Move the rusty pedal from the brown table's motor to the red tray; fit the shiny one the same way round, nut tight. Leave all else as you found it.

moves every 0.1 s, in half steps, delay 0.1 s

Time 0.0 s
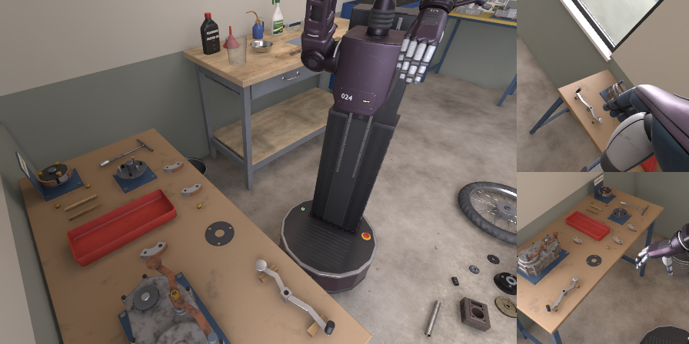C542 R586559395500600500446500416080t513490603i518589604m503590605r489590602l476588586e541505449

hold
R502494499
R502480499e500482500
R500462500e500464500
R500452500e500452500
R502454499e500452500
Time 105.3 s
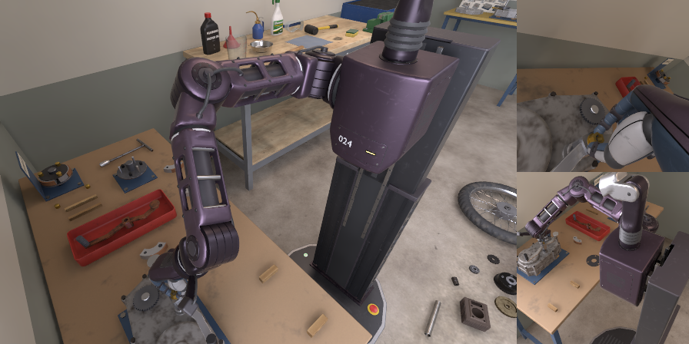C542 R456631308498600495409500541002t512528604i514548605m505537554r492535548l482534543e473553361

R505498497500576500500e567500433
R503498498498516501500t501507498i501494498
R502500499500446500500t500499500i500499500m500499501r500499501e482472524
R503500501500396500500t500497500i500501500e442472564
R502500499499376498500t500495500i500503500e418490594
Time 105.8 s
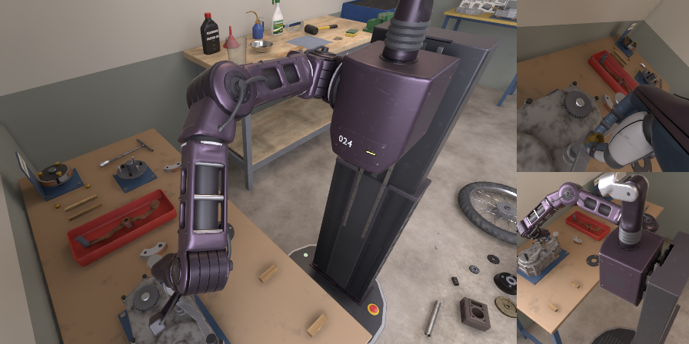C542 R456631308497600497418499558004t513527604i513550605m505537553r492535548l482535543e484550350

R502498499499372498500e419502603
R503498498497374499500t500498500i500502499e421522614
R503498498497374499500i500502500m500500501r500500501l500500501e430532618
R502498499497372499500i500503500m500500504r500500503l501498502e440542619
R498498501498374501500t500505500i500497500m500500509r500500507l501498507
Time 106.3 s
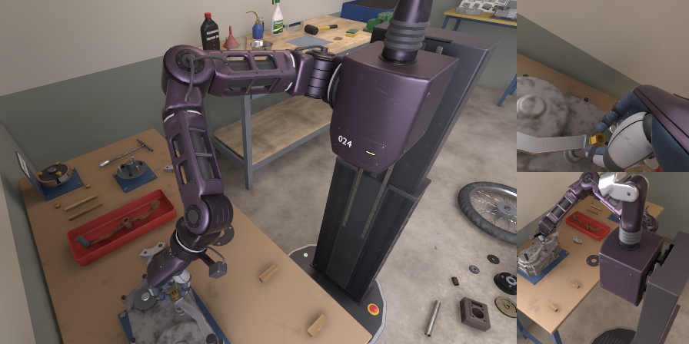C542 R456631307503600496409501458009t513523604i513553605m505537554r492534549l482535543e466552374

R501500502500376500500i500496500
R502500499498394501500m500500505
R501498497497426499500t500504500i500501500e501482509
R499496498497458499500t499502499i500497499
Rt500508497i501492497m500500498r500500498l500500499
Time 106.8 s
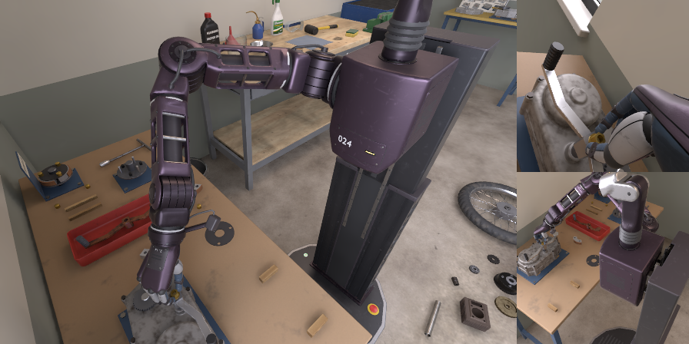C542 R456631308505600499470501405005t513527605i513552605m505537563r492534555l483533550e461552387

Rt501513495i502487495m500500497l500500498
Rt501514495i502487495r500500497
Ri502489496m500500497l501500498
R502498499500504500500r500500498l501500498e498508504
R503500501500524500500m500500497r500500498e494520513
R503500501500552500500r500500498l500500498e490544518
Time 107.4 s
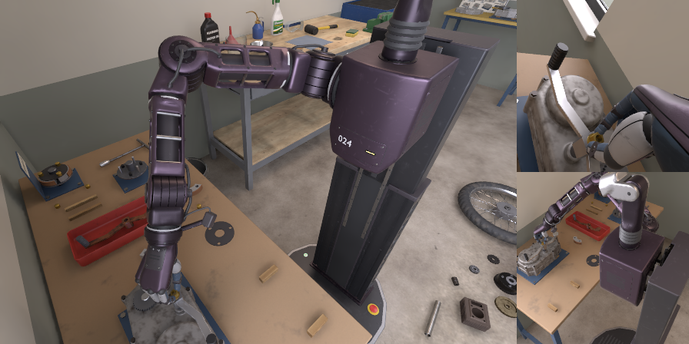C542 R456631308505600499474500404002t513528604i514548604m505537559r492534552l483533547e461552387

R502498499501572502500
R500498500501590502500m500500497r500500498l500500498
R502498499499606503500
R502500499498620501500e521510430
R504500500500626500500t502513496m500501498r499501498l500501499e537490404
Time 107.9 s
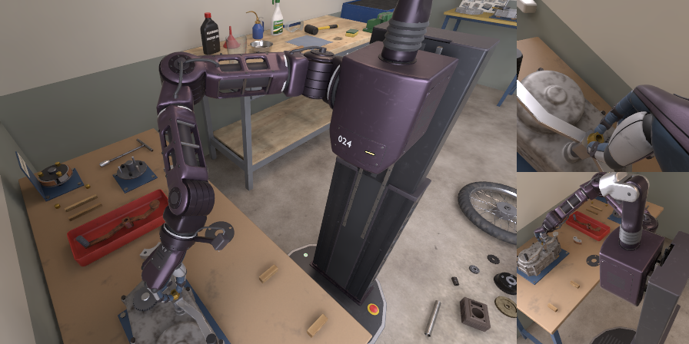C542 R456631308504600497424501436002t512528604i514549604m506537555r492534549l483533544e460559385

R504500500502628499500e555468384
R504500500503628501500e573456379
R503500501504628502500e584466382
R504500502504628502500t504513496r500501499l500501499e593480390
R504498500501606502500e585492408
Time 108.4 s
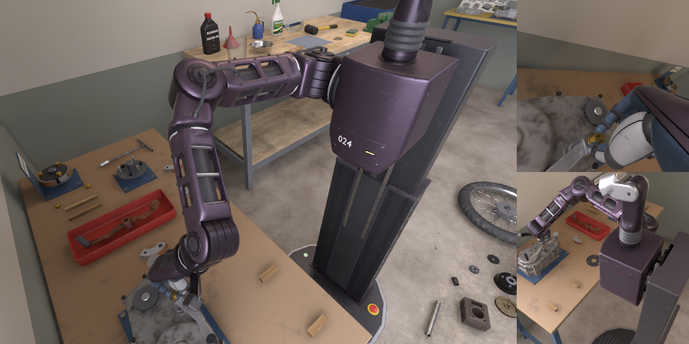C542 R456631308499600495406500533002t512528604i514549604m506538553r491535548l482534543e473553361

R505498497498572501500e563500438
R503498498498508501500t501506498i501495498
R501498502500440500500t499499500i500499500r500499501l500499501e477472528
R501500502502392499500t499496500i500501500e438474569
R500498500499374498500t499496500i500502500e417492595
